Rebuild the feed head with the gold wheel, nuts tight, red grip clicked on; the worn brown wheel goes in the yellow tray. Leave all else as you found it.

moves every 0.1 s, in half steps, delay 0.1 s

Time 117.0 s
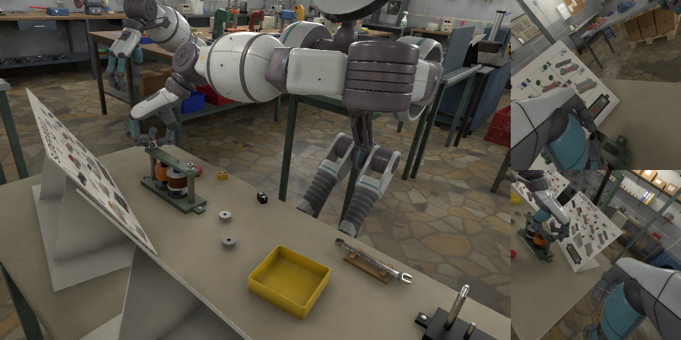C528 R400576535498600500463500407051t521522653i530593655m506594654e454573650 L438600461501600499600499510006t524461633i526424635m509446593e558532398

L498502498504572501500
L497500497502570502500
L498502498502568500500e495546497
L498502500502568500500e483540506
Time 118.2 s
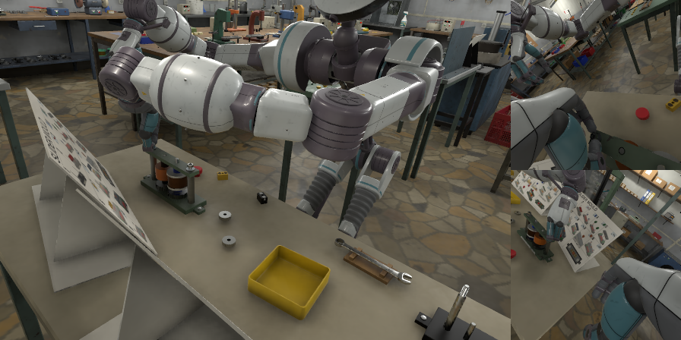C528 R400576535498600501463500407051t521522653i530593655m506594654e454573650 L436600462499600501492501400006t524461633i526424635m509446593e535556415

L501498504498608498500e412454600
L501498504498606498500
L501498504497572497500
L501500504495530497500
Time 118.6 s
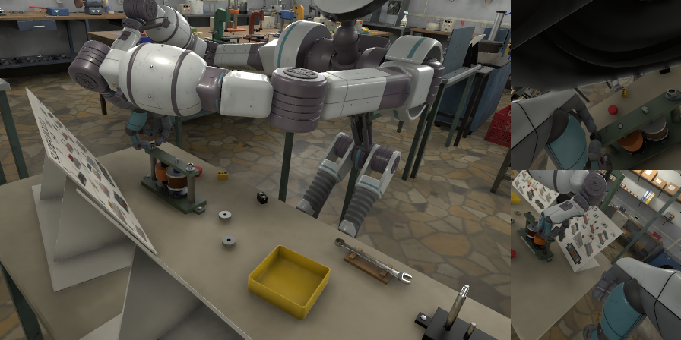C528 R400576535498600501463500407051t521522653i530593655m506594654e454572650 L437600462499600502431501428006t524461633i526424635m509446593e523550429

hold
L502500498498502498500
hold
hold
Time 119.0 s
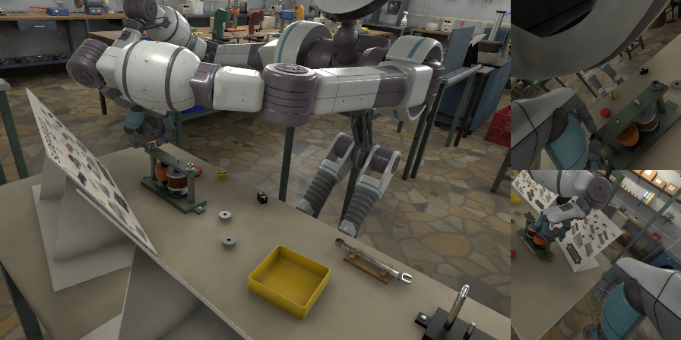C528 R400576535498600501463500407051t521522653i530593655m506594654e454573650 L437600462500600501421500438006t524461633i526424635m509446593e520550433

hold
hold
Lt500497500i500502500e498490500
Lt500495500i501505500
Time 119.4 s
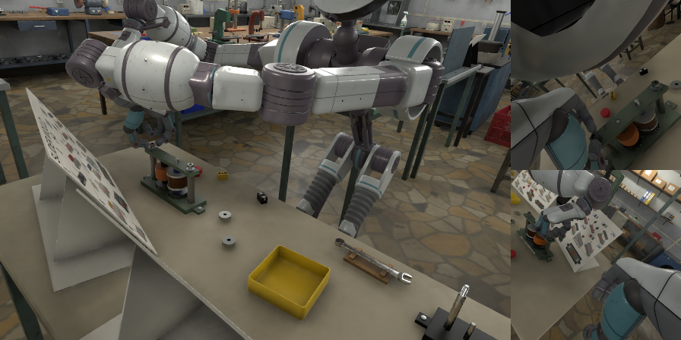C528 R400576535499600501463500407051t521522653i530593655m506594654e454573650 L437600463500600500421500438006t524461633i526424635m509446593e520549434

Le500486500
Lt500497500i501505500
Lt500501500i500501500
Lt500498498i500502498m500500497
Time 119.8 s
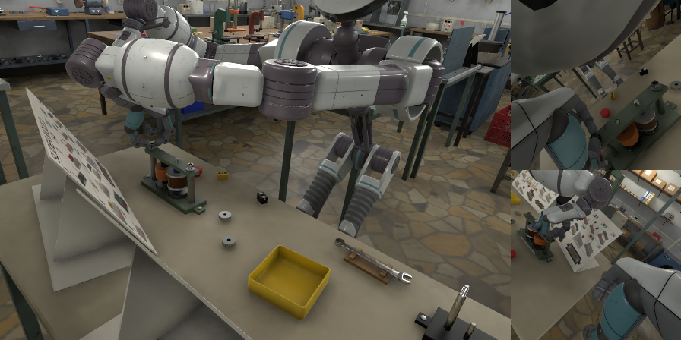C528 R400576535498600501463500407051t521522653i530593655m506594654e454573650 L437600463500600500421500438000t524457633i527428636m509446593e520547434

Lt501495497i501504497m500501496
hold
Lt501495498i501505498m500500496
Lm500500496
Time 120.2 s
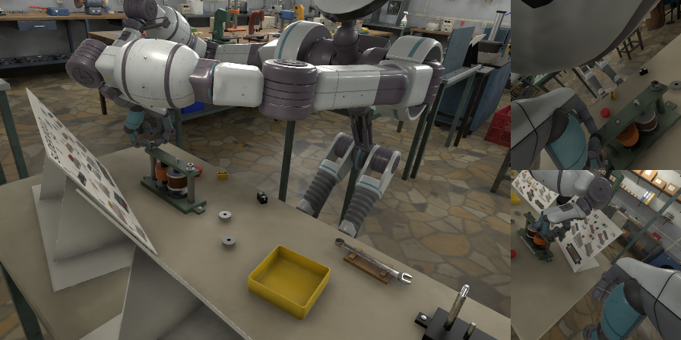C528 R400576535499600501463500407051t521522653i530593655m506594654e454573650 L437600463500600500421500438000t524456632i528428634m509447589e520547434

L500500500500484500500m500500496e509492488
L500502498500446500500m500500496
L499502496500414500500t500495499m500500496e553504426
L501502494502398502500
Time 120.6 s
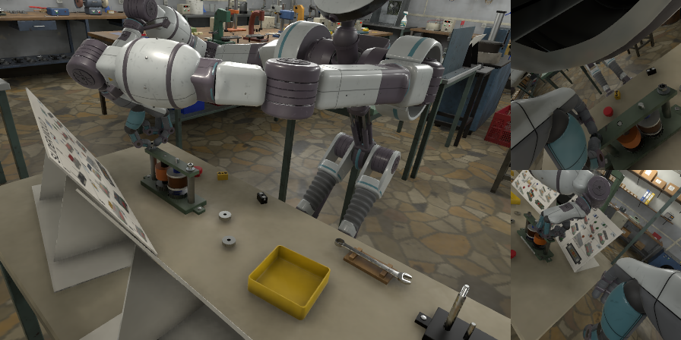C528 R400576536499600500463500407051t521522653i530593655m506594654e454573650 L436600463500600499433500426000t525456632i528429634m509446584e522546430

L501500494502394502500m500499497
L501502496502390502500
L501502496503392503500e599484412
L501500496503398505500t502495498m500499498
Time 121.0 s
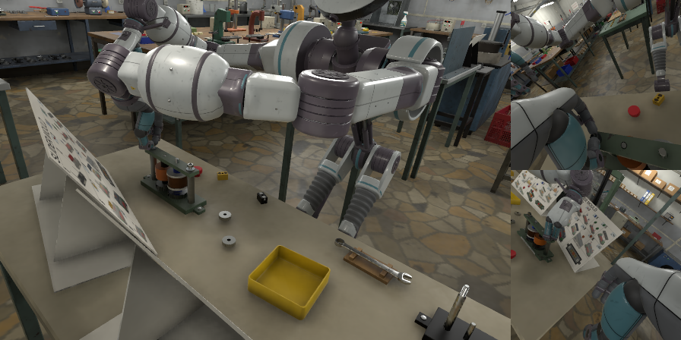C528 R400576535499600500463500407051t521522653i530593655m506594654e454573650 L436600462502600498513498401000t524456632i527428635m509445580e544545407

L503502497503406505500e580450445
L503502497503416503500
L502502500503424503500e551424480
L502502500503430503500
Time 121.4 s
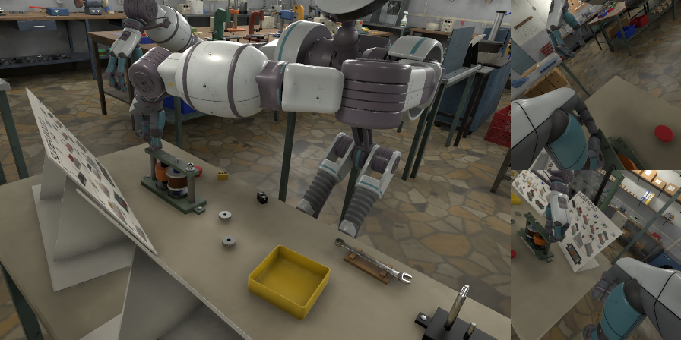C528 R400576535499600501463500407051t521522653i530593655m506594654e454573650 L437600461502600499572498430000t524455632i527428635m509444578e557532400

L504502499501436504500e522400514
L504504499500440502500
L502504500500442502500
L504504499498442502500e494426536
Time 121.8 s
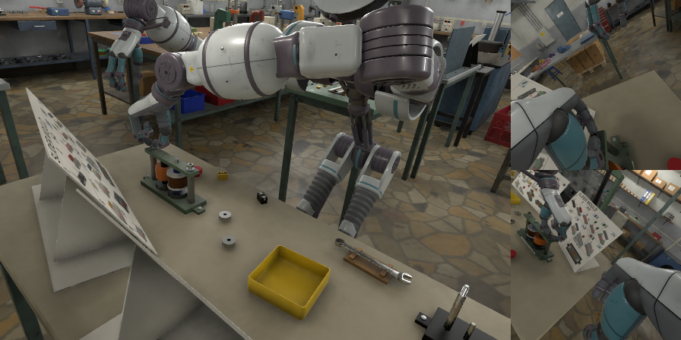C528 R400576535499600501463500407051t521522653i530593655m506594654e454573650 L437600461501600501595499470000t525455632i527428635m509444578e559512404

L504504499498440500500e492472518
L502504502498434500500e485522499
L502502500498426502500t501497500e476552493
L502502502498418502500
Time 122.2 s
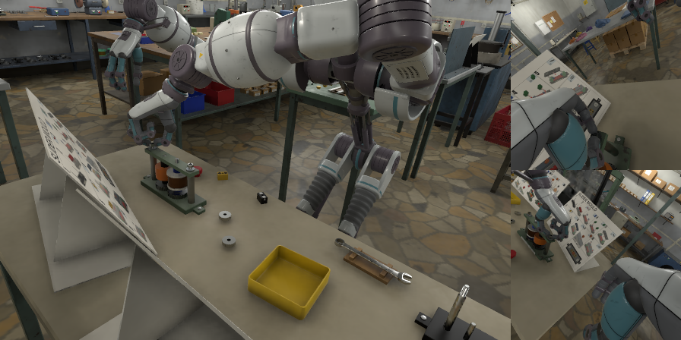C528 R400576536499600501463500407051t521522653i530593655m506594654e454573650 L438600461501600501600499509000t524455631i527428635m509444578e557510406

L502502502498406500500
L503502503496398499500e426476570
L501504504496392499500e417476585
L501504504496390499500e414504581
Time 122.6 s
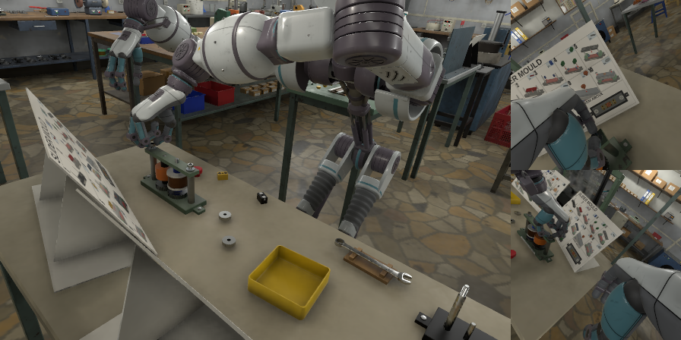C528 R400576535498600501463500407051t521522653i530593655m506594654e454573650 L438599461500600502565499576000t525455632i527428635m509444578e543511417

L501502504498394498500e417572552
L499502504497398497500e420622537
L499504504497394497500
L499504504497388497500e432550571
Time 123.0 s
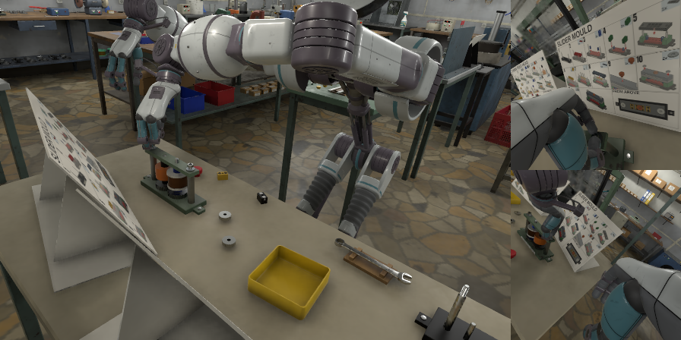C528 R400576535498600501463500407051t521522653i530593655m506594654e454573650 L438599462499600502493498600000t525455632i527428635m509444578e528528427

L499504504497386497500t500498500i500504499m500500503e443494583
L499504504497394497500m500501504e453470582
L498502502499424496500e470478558
L498502502499454496500i501504498m500500503e483494535
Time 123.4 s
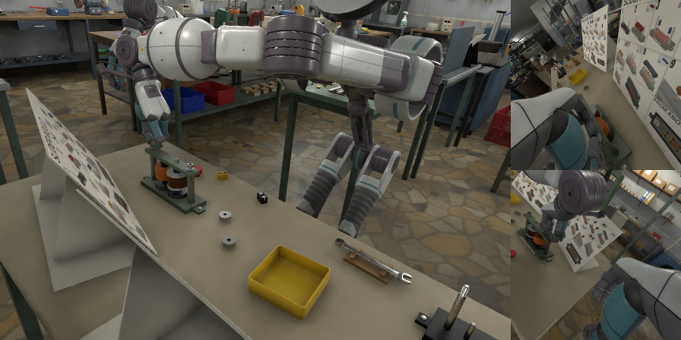C528 R400576535498600501463500407051t521522653i530593655m506594654e454573650 L438599463499600501430499571000t525456632i527428636m509445581e520526439

L501506504499470496500e485464544
L501506504500474498500e487420571
L500502502500474500500e490414580
L500502500500474500500t501496499e488440574
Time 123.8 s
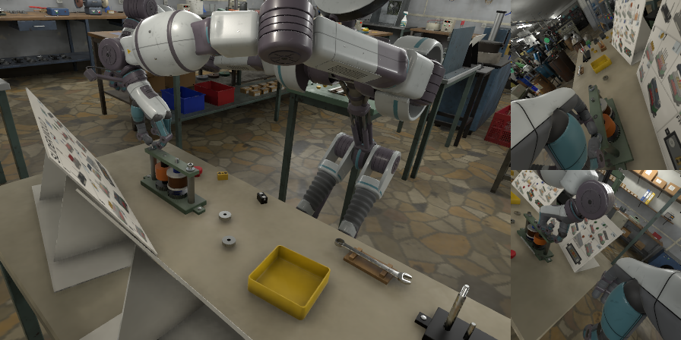C528 R400576535498600501463500407051t521522653i530593655m506594654e454573650 L438600463501600500413500549000t524456633i527429635m509445584e517517449

L498502500500482500500e493468549
L498502500500492500500t501495499i501505498m500500498
L500502500
Lt501495498i501506497m500500497
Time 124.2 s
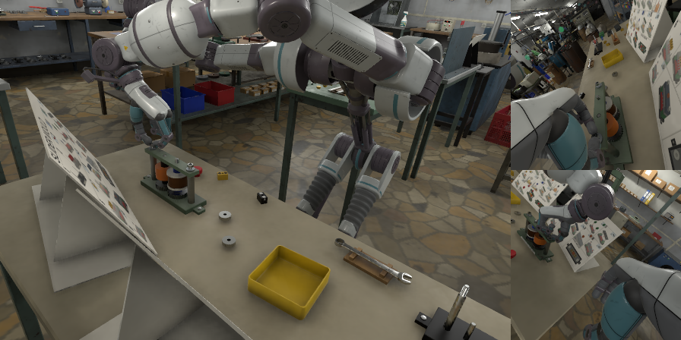C528 R400576535499600501463500407051t521522653i530593655m506594654e454573650 L438599463500600500407500537000t525456633i527429635m509445583e516508460

Li501505498
Lt500498499i500502499m500500499
L500502500t500501500i500499500m500500502
Lm500500502
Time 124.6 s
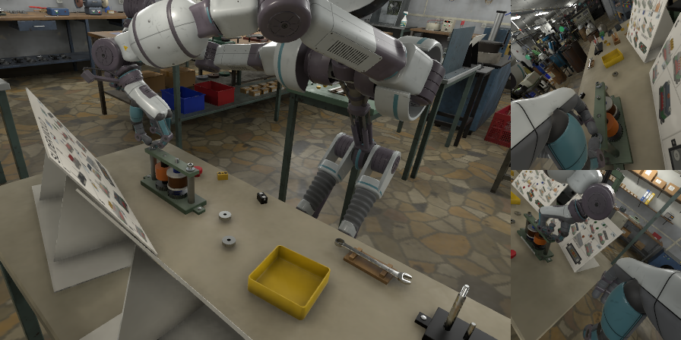C528 R400576535498600501463500407051t521522653i530593655m506594654e454573650 L438599463500600500407500537000t525456633i528429635m509445581e516508460

Lt500501500i500499500
Lt500501500i500499500
Lt500503500i500498500
Lt500504500i499497499
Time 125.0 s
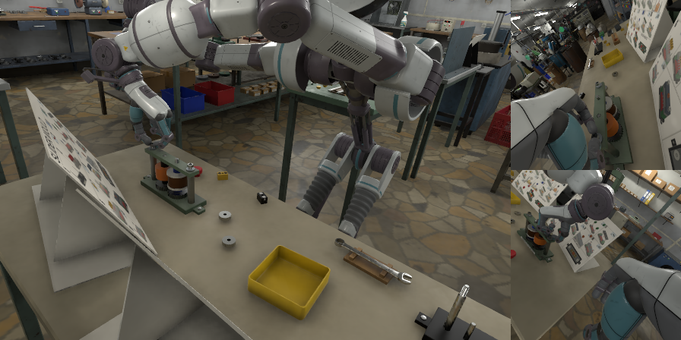C528 R400576535499600501463500407051t521522653i530593655m506594654e454573650 L438599463500600500407500537002t524458633i527427635m509445582e516509459

Lt500503500
Lt500501500i499498500m500501504
L500500500500502500500t500499501m500500507
L502500500502530500500m500500507e509500477
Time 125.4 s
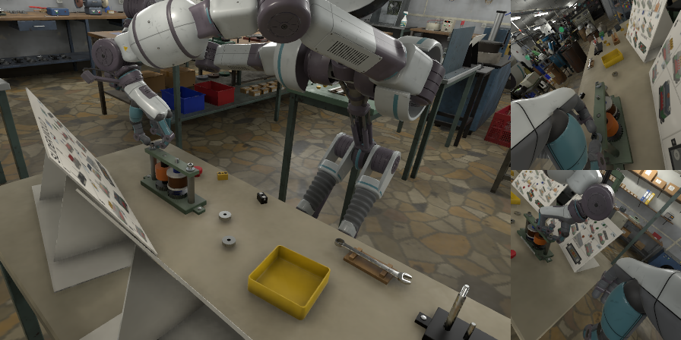C528 R400576535499600501463500407051t521522653i530593655m506594654e454573650 L438600463500600500407500537006t524461633i526424635m509446585e516509459

L503500497502568500500m500500506e518506445
L503500497500590500500e530520415
L502498498500594502500e535540400
L502500498500594502500m500500501e541560390
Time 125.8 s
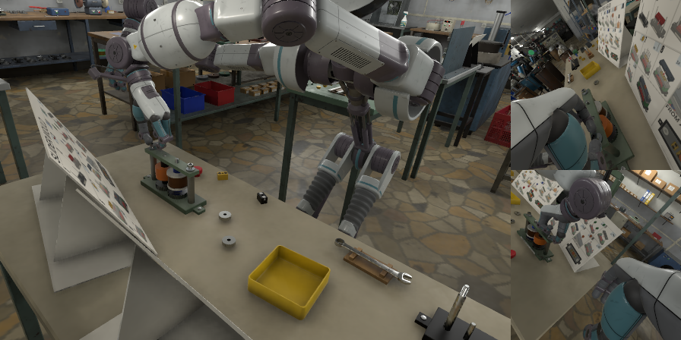C528 R400576535499600500463500407051t521522653i530593655m506594654e454573650 L438600463501600501430500571005t524460633i526424635m509446592e519510449

L500500498500592502500e543576392
L500498498500564502500e534562423
L502500500498526502500
hold
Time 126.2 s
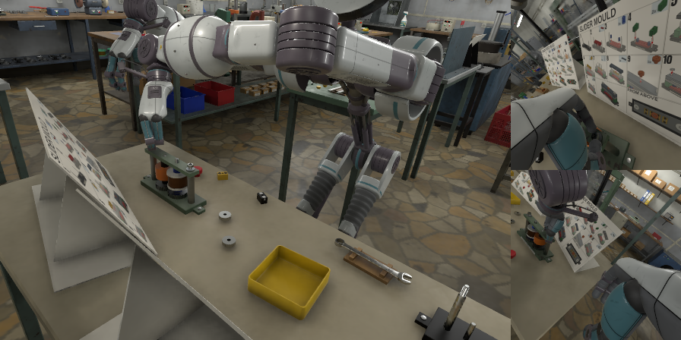C528 R400576535498600501463500407051t521522653i530593655m506594654e454573650 L439599462501600501485499599005t524460634i526424635m509446592e527524428

hold
hold
hold
L500500498t499497500i500502501
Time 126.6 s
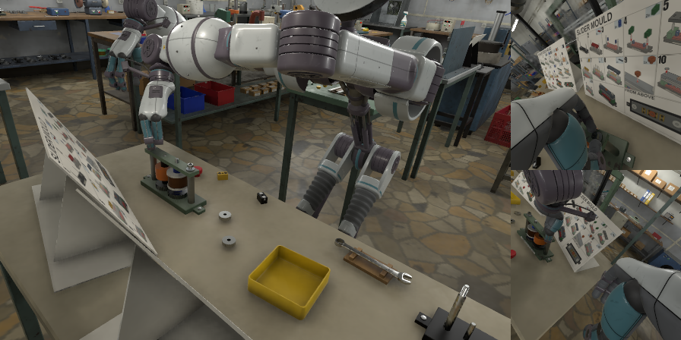C528 R400576535499600501463500407051t521522653i530593655m506594654e454573650 L438599463501600500486500599005t524460634i526424635m509446592e527524429

Lt500495500i501504501e501516494
Li501505500
Lt500496500i501506500
Lt500501499i500501499
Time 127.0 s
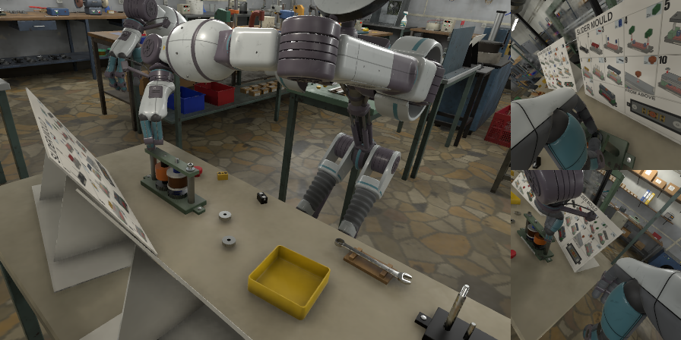C528 R400576535499600501463500407051t521522653i530593655m506594654e454573650 L439599462501600500485500599000t524456634i527427636m509446592e527526428

Lt500498498i500503498m500500499
Lt501496497i501505497m500501496
Lt501495497i501506497
Lt501495498i501506497m500500496e501510496
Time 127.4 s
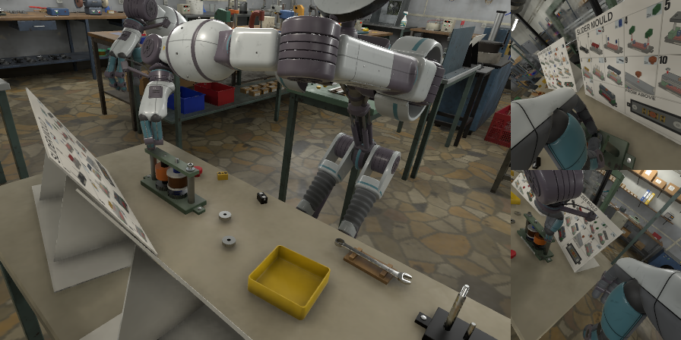C528 R400576535498600501463500407051t521522653i530593655m506594654e454573650 L439599462500600500485500599000t524456632i527428635m509446590e527526428

Lm500500496
L498502500500488500500m500500496e494522501
L498502502500456500500m500500496
L498504502500440500500m500500496e469520536
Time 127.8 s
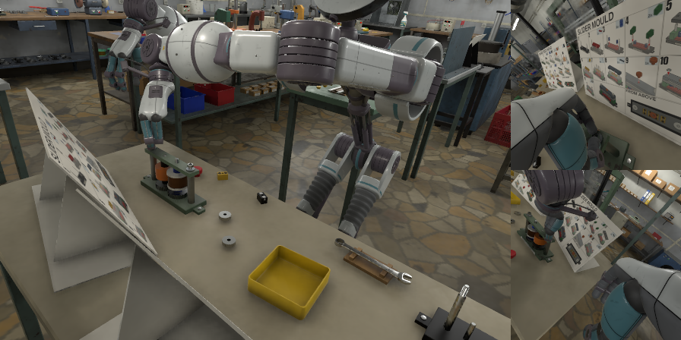C528 R400576535498600501463500407051t521522653i530593655m506594654e454573650 L438599462500600500482500598000t524456632i527428635m509446586e527529428

L498502502500460500500
Lm500500497
hold
Li501507497m500499498
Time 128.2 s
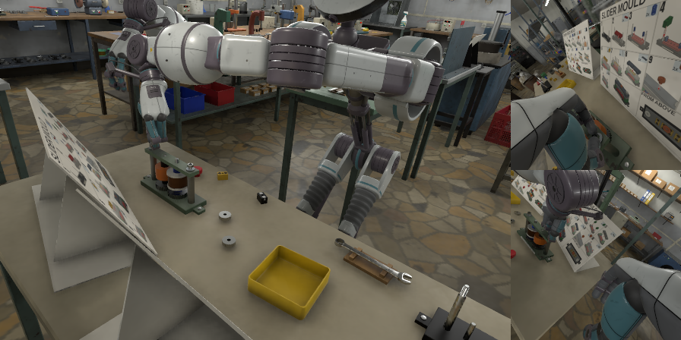C528 R400576535499600501463500407051t521522653i530593655m506594654e454573650 L438599463500600501455499589000t524455632i527428635m509446581e523531432

Rt500502500i500497500m500498500 L498502500t500497499i501504498
Rt500504500m500499500 Lt500499500i500501500m500500501
Rt500500501i499500500 Lt500501500i500499500
Rt500501500i500499500
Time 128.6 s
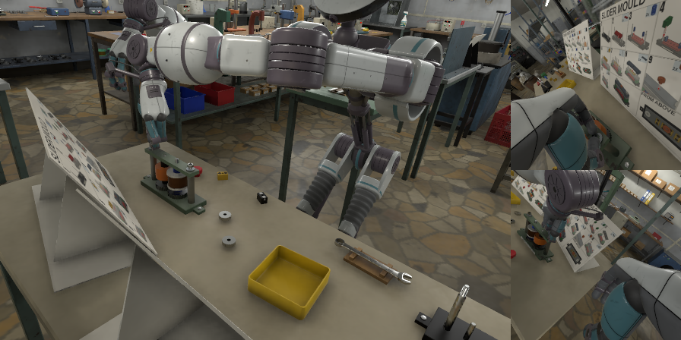C528 R400576535498600501463500407048t521524653i530591655m506592654e454573650 L438599463500600501455499590000t524455632i527428635m509445580e523531432

Rt501510499i500493499m500496500 Lt500502500i500499500
Rt500501500i500499500m500498500 Lt500502500i500499500
Lt500505500i499496499
Lt500505500i499494499m500500505
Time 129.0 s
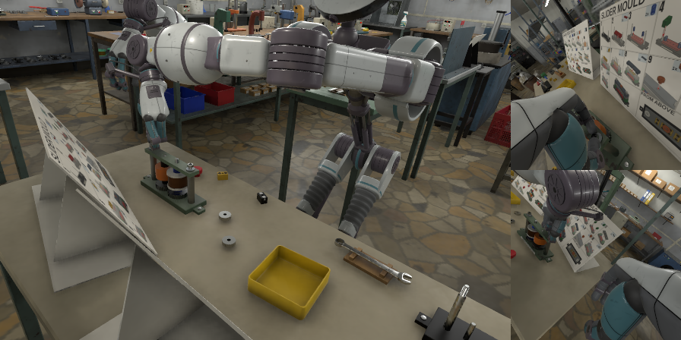C528 R400576535499600501463500407040t522528653i530588654m506590654e454573650 L438600463500600501456499590002t524458632i527425636m509446581e523531432

Lt500504501m500500508
Li500498500m500500508
L500496500t500501501m500500506
L500486500m500500504
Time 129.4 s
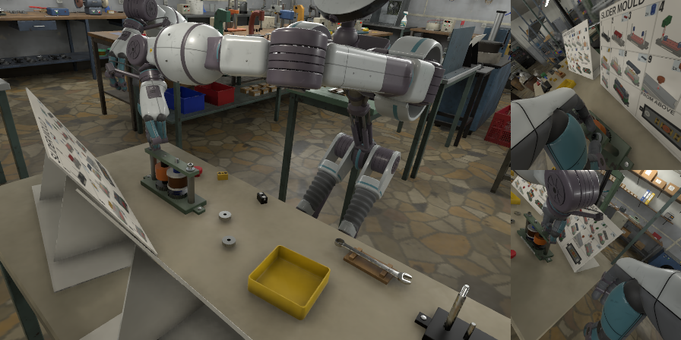C528 R400576535499600501463500407045t521525653i530590654m506590654e454573650 L438600463500600501456499590009t524462633i526420635m509446589e523531432

L505472497500504500500e506474499
L514454491500510500500e518460488
L530446479500524500500e543452462
L554456459500546500500e573442432
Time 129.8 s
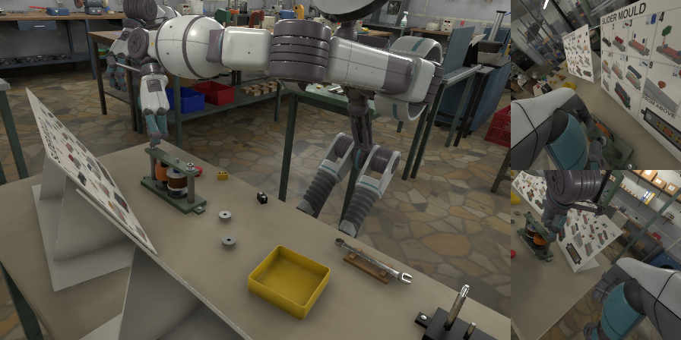C528 R400576535499600501463500407045t521525653i530590654m506590654e454573650 L439594462500600500459500591009t524463633i526420635m509446592e525527431

L575470444500562500500e604438409
L584476438500566500500e621452401
L584478438502568500500e630468403
L583480440502568498500
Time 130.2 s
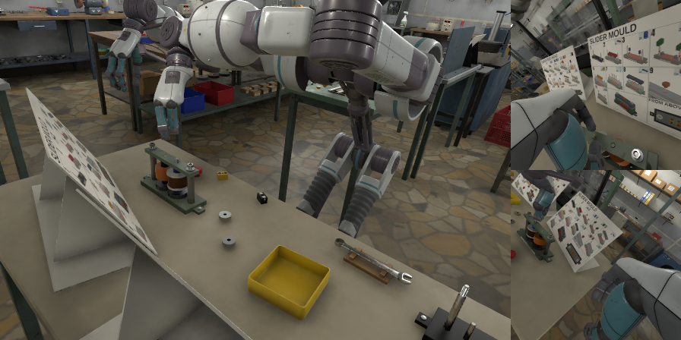C528 R400576535499600500463500407045t521525653i530590654m506590654e454573650 L456586450500600500505500600009t524463633i526420635m509446592e552514409

L583480440500568498500
L585484442502568500500e661506416
R503500495 L587486439502568500500e671518424
R509500486500502500500 L591488440502568500500e680530434
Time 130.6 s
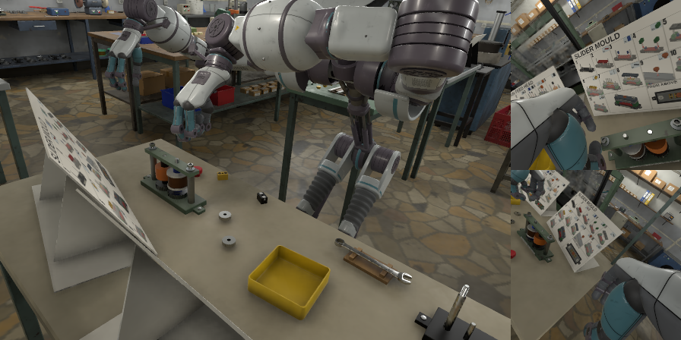C528 R400576535499600500463500407045t521525653i530590654m506590654e454573650 L474582438501600500553500585009t524463633i526420635m509446592e585514391

R516502472500504500500 L593492440502568500500e683540448
R528504453502508500500 L593492440502566500500e682548463
R540506433502512500500 L589494441504564499500e672548479
R547506420500512500500 L584496444504562499500e658550491
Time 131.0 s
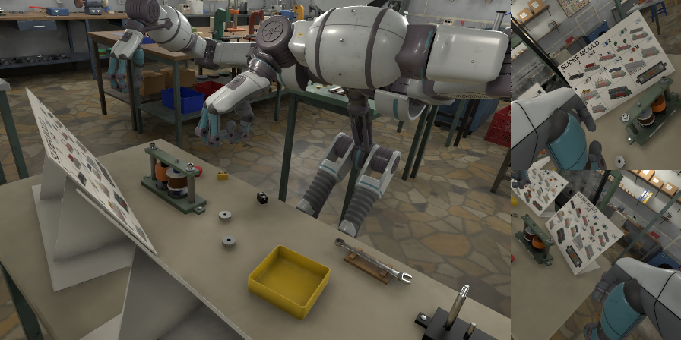C528 R404577529499600500460500408045t521525653i530590654m506590654e453569649 L491580427501600499584500554009t524463633i526420635m509446592e613520384

R552506412500512500500 L569496452504552499500e625540500
R551508410500514500500 L548498467502536500500
R551510410498516500500 L526498480502520500500
R549508411498514500500 L508498492504508499500
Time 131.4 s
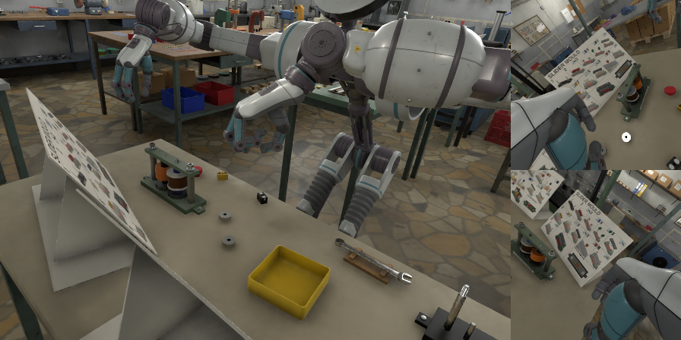C528 R415578511499600502451501413045t521525653i530590654m506590654e447547644 L506580418500600499598500518009t524463633i526420635m509446592e640529384

R552508412498514500500
R551508410498514500500 L500502498
R551508410498514500500e481396406 L500502498500500500500
R551506410498514500500
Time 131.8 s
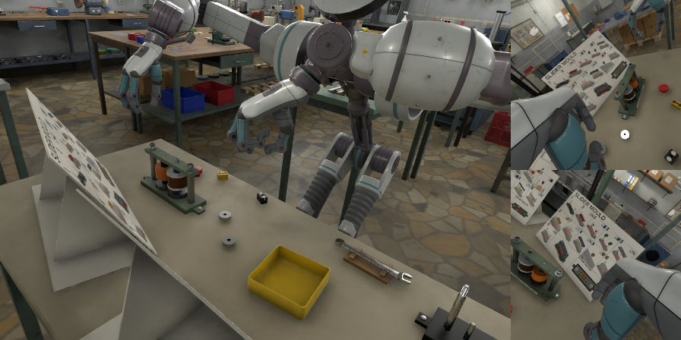C528 R427581490499600502441501419045t521525653i530590654m506590654e441513623 L507579417500600500599499515009t524463633i526420635m509446592e642530384

R551508410498512498500
R551512410496510501500
R552518412498508500500
R552520412
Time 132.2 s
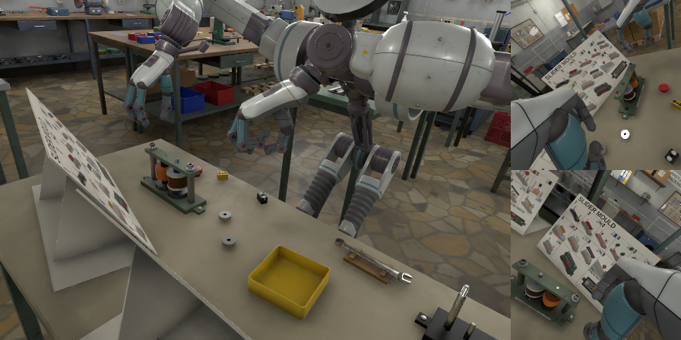C528 R437583473499600501435500424045t521525653i530590654m506590654e440499605 L507579417500600500599500514009t524463633i526420635m509446592e642530384

R550522415
R546524424e497482398
R537520438e496496419
R525514457e492508448
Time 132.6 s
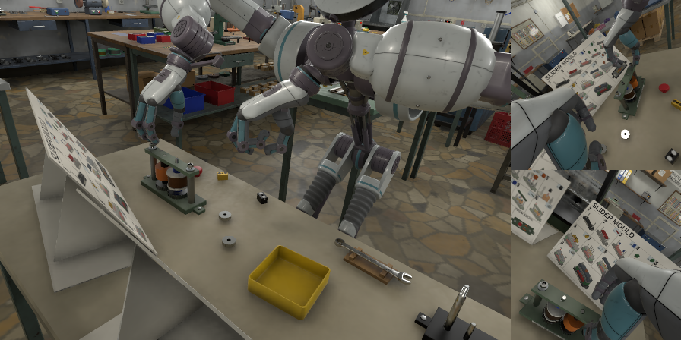C528 R448588455499600501434500425045t521525653i530590654m506590654e439490580 L507580417500600500599500514009t524463633i526420635m509446592e642530384

R515508476e492512473
hold
hold
hold
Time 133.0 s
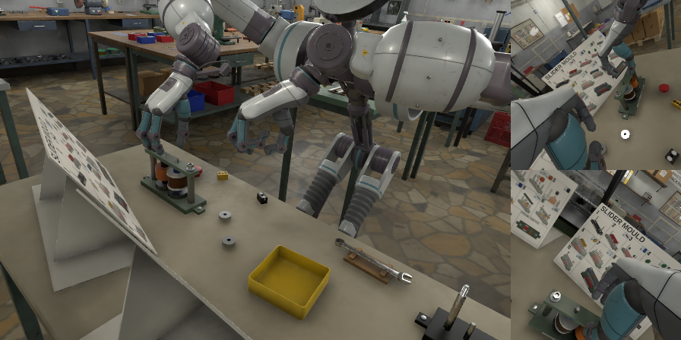C528 R452590448499600501434500425045t521525653i530590654m506590654e438492572 L507580417500600500599500514009t524463633i526420635m509446592e642530384

R500500500
Lt500501501i500499502m500500501
Lt501506507i499491511m499499510
Lt500520517i499474519m498487536
Lt502539519i501463517m497454556
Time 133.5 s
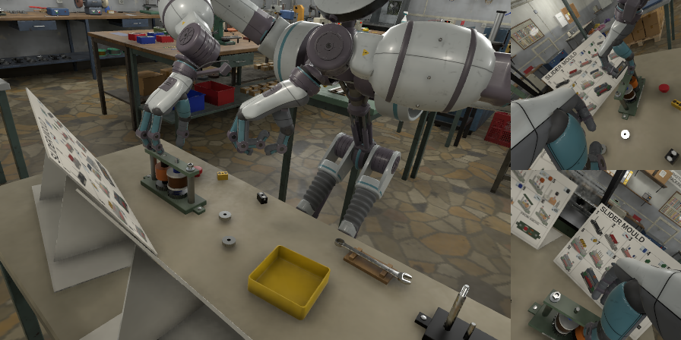C528 R452590448499600501434500425045t521525653i530590654m506590654e438492572 L507580417500600500599500514012t524464636i526418639m509446595e642530384

Lt499541510i504463506m498429547
Lt498530501i505480500m499438523
Lt496514498i503490498m500472504
Lm500489500
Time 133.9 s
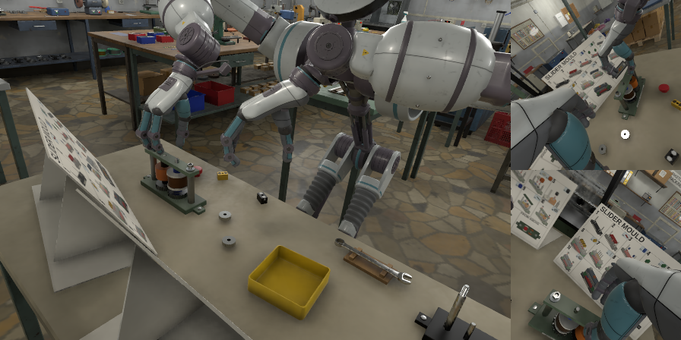C528 R452590449499600501434500425045t521525653i530590654m506590654e438492573 L507580417500600500599500514111t524508653i529374655m506381655e642530384

hold
R500502500t500503500i500498500m500498500
R500510500t500505499i500497500m500499500
R500518500t500501500i500499500m500500501
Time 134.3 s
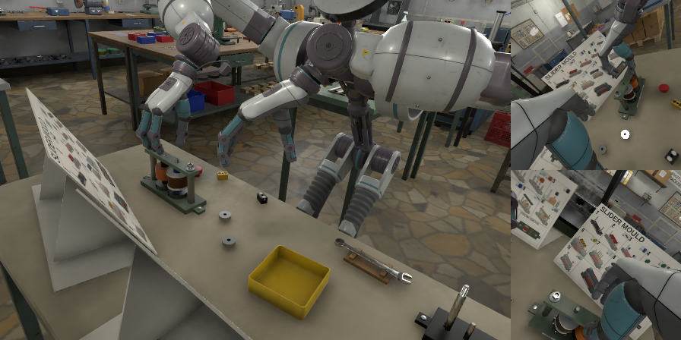C528 R452590449499600501434500425044t521525653i530590654m506590654e438492572 L507580417500600500599500514119t521513652i530371654m506370655e642530384

R500526500t500503500i500498500m500499500
R500530500t501510498i500494499m500496499
R502530500t500499500i501500500m500499500
R502528500498502500500t500497500i500502500
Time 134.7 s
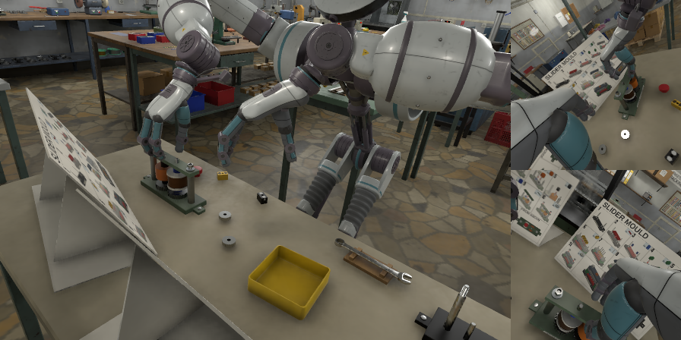C528 R452595448499600501434500425036t522531653i530586654m506588654e437494571 L507580417500600500599500514119t521513652i530370654m506370655e642530384

R500524500
R500518500
hold
hold
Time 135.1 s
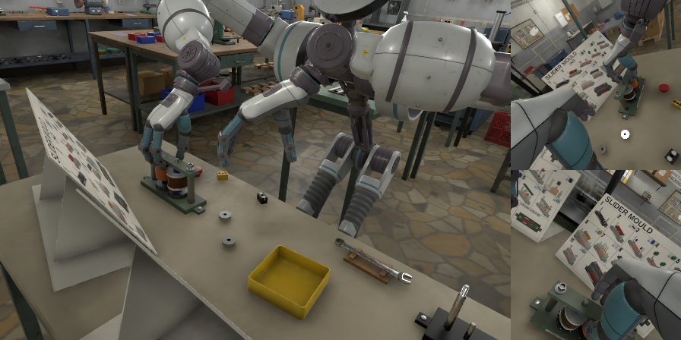C528 R452600448499600500434499425040t521528653i530588654m506588655e436496569 L507580417500600500599500514119t521513652i530370654m506370655e642530384

hold
hold
Rt500502500i500498500m500496500
Rt500504500i500496500m500495500
Rm500495500
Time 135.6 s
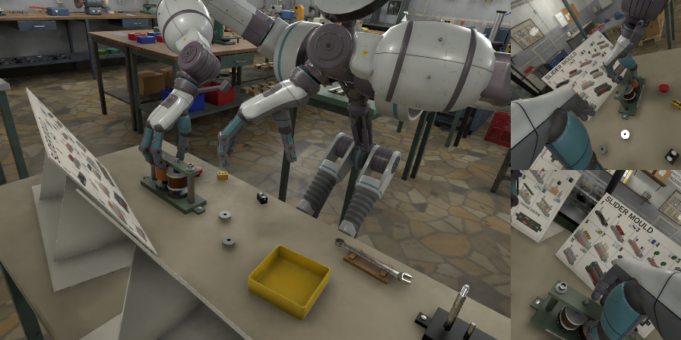C528 R452600448499600500434499425036t522530653i530586654m506585655e436496569 L507580417500600500599500514119t521513652i530370654m506370655e642530384

Rt500503500i500496500m500495500
Rt500503500i500496500m500495500
Ri500496500m500495500
Rt500498500i500496500m500500499
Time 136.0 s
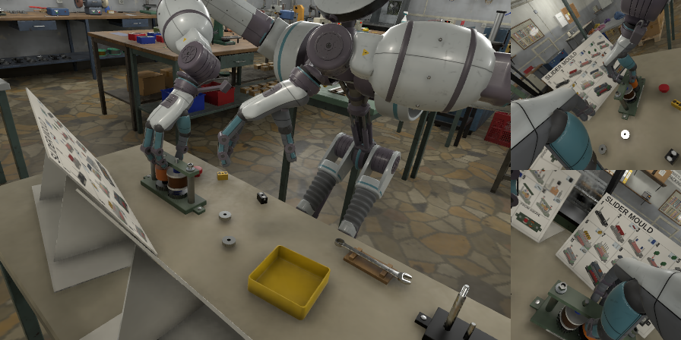C528 R452600448499600500434499425028t522532653i530581654m506581655e436496569 L507580417500600500599500514119t521513652i530370654m506370655e642530384

Ri500496500m500500499
Rt500501500i500501500m500498499
Rt501510498i500496498m500495499
Rt501519496i500490497m500493498
R500500502t502523494i500486496m500491497
